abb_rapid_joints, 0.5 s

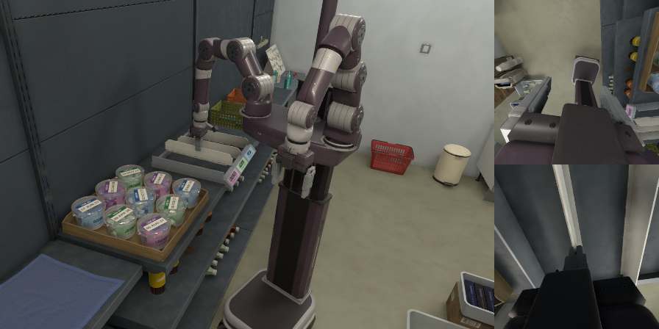R joints 91 39 48 89 9 3 -31, 56 -510 83, 1 -3 -100, -93 -36 0, 2. L joints 2 20 1 121 0 37 -2, 398 197 342, 0 0 -100, 0 -100 0, 94. Torso joints 974. Base. Camera 1216 614 905, -71 -51 -49, -61 78 9
T_ROB_R: MoveAbsJ [91.2,38.7,48.4,88.6,9.2,2.8,-31.2], vmax, fine, tool0;
T_ROB_R: g_MoveTo 2.3;
T_ROB_L: MoveAbsJ [1.7,20.4,1.4,121.0,0.0,37.2,-1.7], vmax, fine, tool0;
T_ROB_L: g_MoveTo 94.0;
Set_torso [973.7];
Set_base [0.0,0.0,0.0];

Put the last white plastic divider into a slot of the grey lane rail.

T_ROB_R: MoveAbsJ [91.5,43.0,46.3,88.1,6.7,1.9,-29.0], vmax, fine, tool0;
T_ROB_R: g_MoveTo 0.3;
Set_base [-0.1,0.0,0.0];
